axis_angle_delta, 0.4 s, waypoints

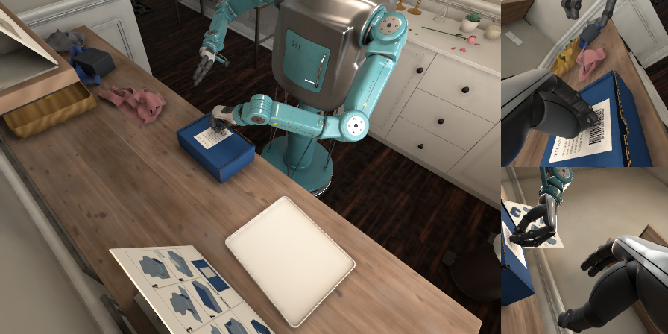R 490 -209 964, 83 21 -52, 27 65 70, 70, tips 15 4 124, 21 89 126, 4 89 125. L 545 -25 886, 10 -25 -96, -34 90 -27, 0, tips 14 -48 122, 22 -50 125, 5 -50 124. Base. Camera 959 532 1575, -44 -42 -80, -72 69 3

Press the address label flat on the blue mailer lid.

right position: 0.1 0.0 -0.1; rotation: 0.23 0.97 -0.08 0.1; gripper: 7.0; thumb: 0.0 0.0 0.0; index: 0.0 0.0 0.0; middle: 0.0 0.1 0.0
left position: 0.0 0.0 0.5; rotation: 0.69 0.72 -0.12 0.5; thumb: 0.6 -2.5 -1.3; index: -0.3 2.0 -1.0; middle: 0.0 0.8 -0.4
base: 0.0 0.0 0.0
